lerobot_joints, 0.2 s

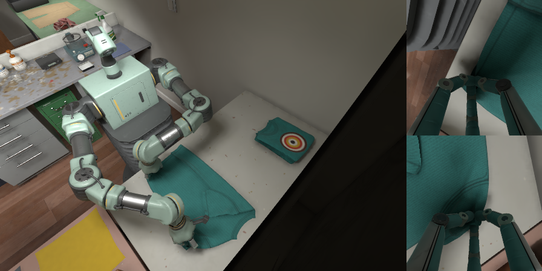R joints 95 22 -104 60 -114 82 -104, 698 -186 29, 27 0 -96, 48 -87 14, 2, tips 0 -9 142, 8 4 142, -8 5 142. L joints 92 -3 -95 95 -106 100 126, 342 -114 24, -24 0 -97, 48 87 -12, 0, tips 0 5 143, 6 -1 141, -2 -8 142. Torso joints 248. Base. Camera 896 -237 901, -48 39 -78, 69 72 -6
{"right_j1.pos": 94.7, "right_j2.pos": 21.7, "right_j3.pos": -103.8, "right_j4.pos": 59.5, "right_j5.pos": -114.0, "right_j6.pos": 82.0, "right_j7.pos": -104.0, "right_grip.pos": 2, "right_thumb_x.pos": 0.0, "right_thumb_y.pos": -9.4, "right_thumb_z.pos": 141.9, "right_index_x.pos": 8.0, "right_index_y.pos": 4.0, "right_index_z.pos": 141.6, "right_middle_x.pos": -8.1, "right_middle_y.pos": 4.7, "right_middle_z.pos": 141.9, "left_j1.pos": 91.7, "left_j2.pos": -3.5, "left_j3.pos": -95.1, "left_j4.pos": 94.7, "left_j5.pos": -105.8, "left_j6.pos": 99.7, "left_j7.pos": 126.0, "left_grip.pos": 0, "left_thumb_x.pos": 0.0, "left_thumb_y.pos": 5.4, "left_thumb_z.pos": 143.3, "left_index_x.pos": 5.5, "left_index_y.pos": -0.9, "left_index_z.pos": 141.1, "left_middle_x.pos": -1.8, "left_middle_y.pos": -8.0, "left_middle_z.pos": 141.8, "t1.pos": 248.0, "forward.pos": 0.0, "left.pos": 0.0, "turn_left.pos": 0.0}

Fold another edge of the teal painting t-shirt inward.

{"right_j1.pos": 95.7, "right_j2.pos": 21.6, "right_j3.pos": -103.8, "right_j4.pos": 59.6, "right_j5.pos": -113.7, "right_j6.pos": 82.9, "right_j7.pos": -104.4, "right_grip.pos": 13, "right_thumb_x.pos": 0.0, "right_thumb_y.pos": 10.4, "right_thumb_z.pos": 128.8, "right_index_x.pos": -18.0, "right_index_y.pos": -10.3, "right_index_z.pos": 119.4, "right_middle_x.pos": 18.4, "right_middle_y.pos": -10.6, "right_middle_z.pos": 119.1, "left_j1.pos": 92.4, "left_j2.pos": -3.6, "left_j3.pos": -94.6, "left_j4.pos": 94.8, "left_j5.pos": -105.3, "left_j6.pos": 100.2, "left_j7.pos": 126.1, "left_grip.pos": 20, "left_thumb_x.pos": 0.0, "left_thumb_y.pos": -16.9, "left_thumb_z.pos": 127.1, "left_index_x.pos": -21.0, "left_index_y.pos": 12.0, "left_index_z.pos": 117.4, "left_middle_x.pos": 20.7, "left_middle_y.pos": 11.6, "left_middle_z.pos": 118.0, "t1.pos": 248.0, "forward.pos": 0.0, "left.pos": 0.0, "turn_left.pos": 0.0}
